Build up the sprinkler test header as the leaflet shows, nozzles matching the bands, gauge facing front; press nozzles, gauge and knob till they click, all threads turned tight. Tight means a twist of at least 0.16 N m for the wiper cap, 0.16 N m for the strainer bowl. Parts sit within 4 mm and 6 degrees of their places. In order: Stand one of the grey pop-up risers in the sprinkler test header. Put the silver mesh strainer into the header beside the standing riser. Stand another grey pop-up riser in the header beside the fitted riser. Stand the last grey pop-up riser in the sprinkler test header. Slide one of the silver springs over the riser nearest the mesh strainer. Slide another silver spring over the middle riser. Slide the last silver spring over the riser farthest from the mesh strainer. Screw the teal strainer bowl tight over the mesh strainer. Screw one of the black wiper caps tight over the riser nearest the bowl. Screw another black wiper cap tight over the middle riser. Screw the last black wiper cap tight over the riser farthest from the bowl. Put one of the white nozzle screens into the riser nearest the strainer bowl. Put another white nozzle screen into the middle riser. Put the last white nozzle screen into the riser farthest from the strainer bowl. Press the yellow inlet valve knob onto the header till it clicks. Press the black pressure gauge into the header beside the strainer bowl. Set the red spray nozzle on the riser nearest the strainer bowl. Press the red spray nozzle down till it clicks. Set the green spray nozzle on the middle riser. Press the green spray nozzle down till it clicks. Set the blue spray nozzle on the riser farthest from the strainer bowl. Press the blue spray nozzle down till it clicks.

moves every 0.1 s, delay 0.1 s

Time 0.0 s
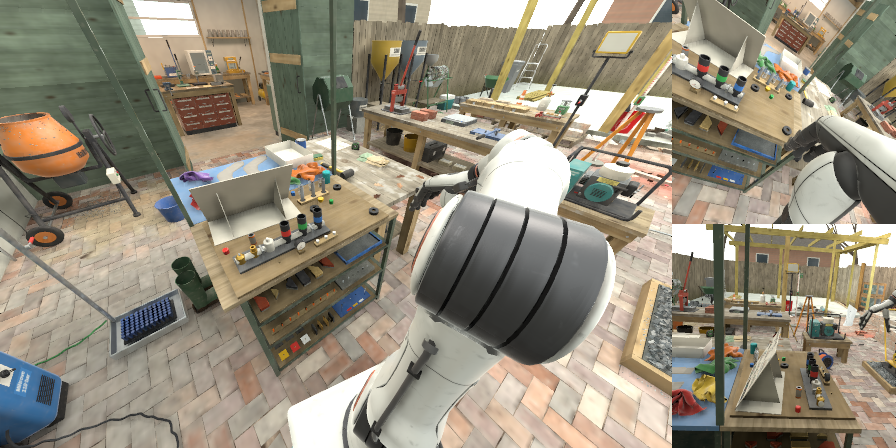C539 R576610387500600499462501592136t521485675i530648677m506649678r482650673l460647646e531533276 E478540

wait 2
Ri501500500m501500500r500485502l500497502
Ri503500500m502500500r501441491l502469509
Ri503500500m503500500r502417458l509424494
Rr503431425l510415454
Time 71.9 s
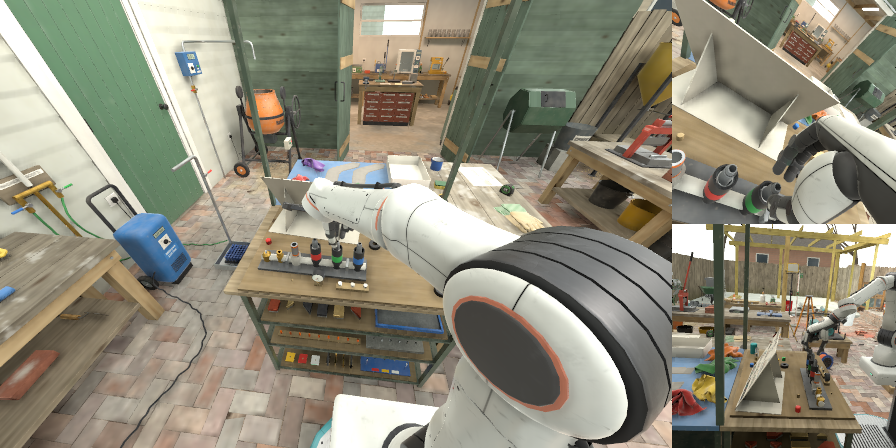C539 R502632390502600502532497595032t521540677i534593678m509594678r486559582l469558574e537534268 E506540

R520485510500499500500r500499505l501498508
R531490517500498500500
R540495523500497500500r500500503
R544501526500497500500r500500503l501500502
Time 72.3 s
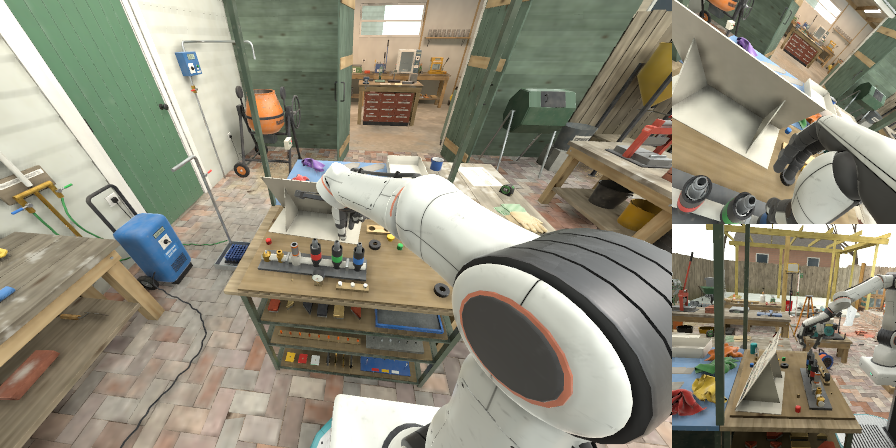C539 R512627396502600502530498595037t521537677i534595678m509596678r486557588l469556583e539534267 E506540

R545503528501497500500r500500503
R545505529501496500500r500500503
R543506529501496500500r500500503l500500501
R543508530501496500500
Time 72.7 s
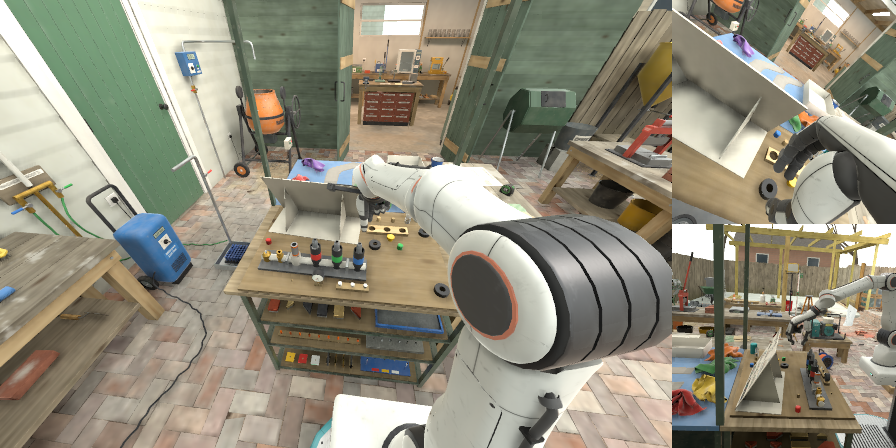C539 R530629409501600501524499597037t521537677i534595678m509596678r486557592l470556584e540535274 E506540

R543509531502495500500
R542510532502495500500
R542510532502496500500
R541510532501496500500
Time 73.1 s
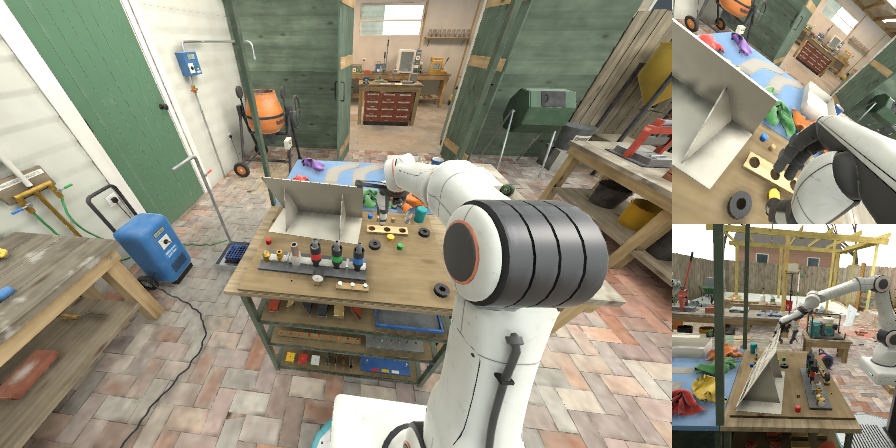C539 R548633423501600501517499599037t521537677i534595678m509596678r486557594l470556585e544539287 E506540

R539510532501496500500
R538511533502496500500
R538512534502496500500
R538513534502496500500
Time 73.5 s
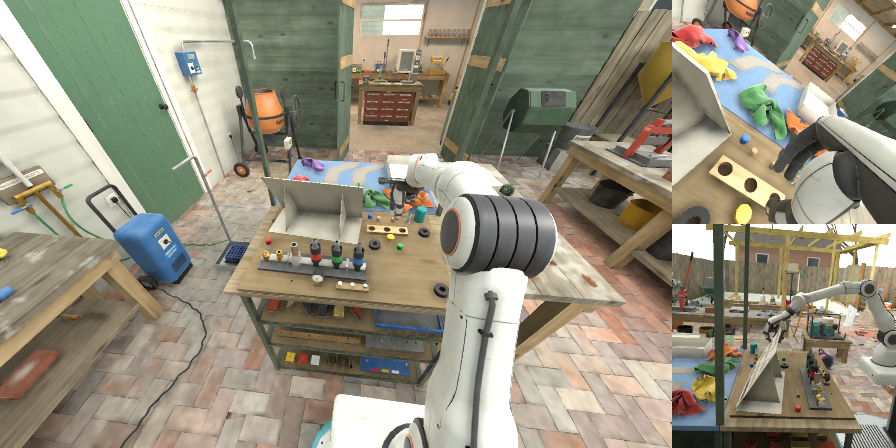C539 R565638437500600501510499599037t521537677i534595678m509596678r486557594l470556585e551547301 E506540

R537514535502496500500
R534514534501497500500
R531514533501498500500
R524513527502498500500
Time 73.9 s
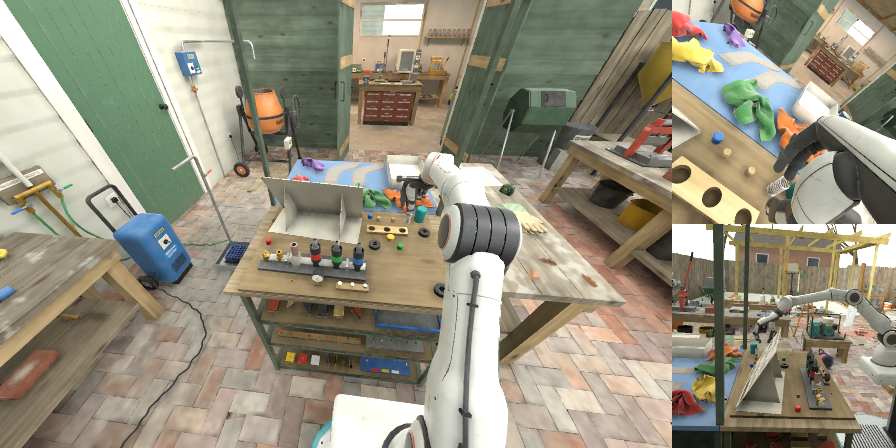C539 R581644452500600501505499600037t521537677i534595678m509596678r486557594l470556585e559562317 E506540

R519512521
R511509514
R505507508
R501503503501500499500
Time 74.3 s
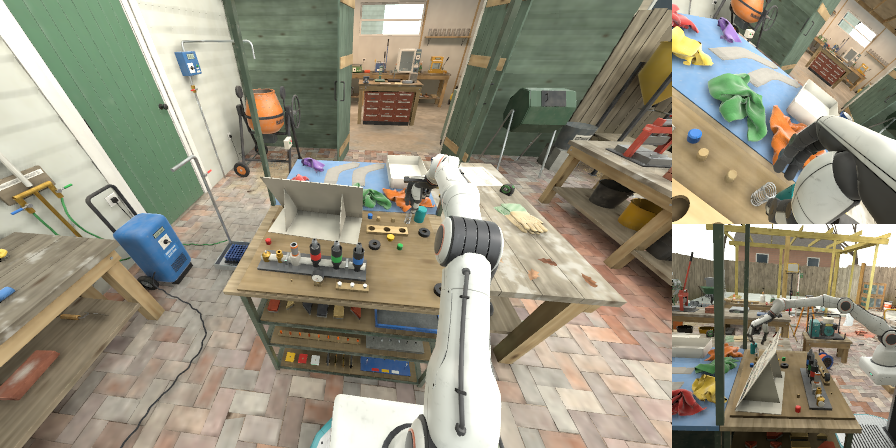C539 R588649461499600502503498600037t521537677i534595678m509596678r486557594l470556585e564576326 E506540

R500501500
hold
hold
hold
hold
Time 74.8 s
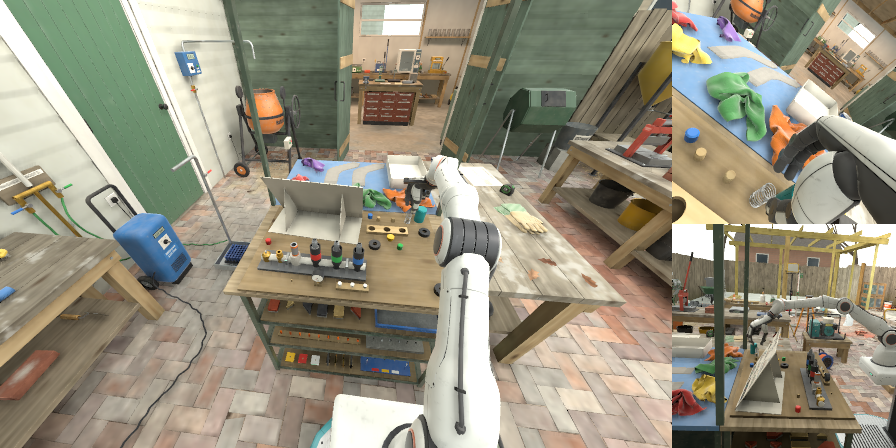C539 R588650461500600503503497600037t521537677i534595678m509596678r486557594l470556585e565577327 E506540

R499499499
hold
R499499499
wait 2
R500504499
R500510498
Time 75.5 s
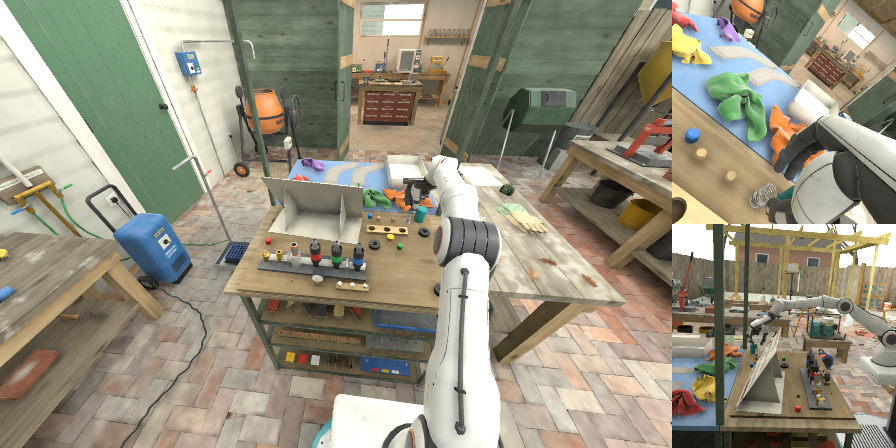C539 R588650461500600503503497600037t521537677i534595678m509596678r486557594l470556585e564577326 E506540

R500516498
R500516499
R500512499
R500507499
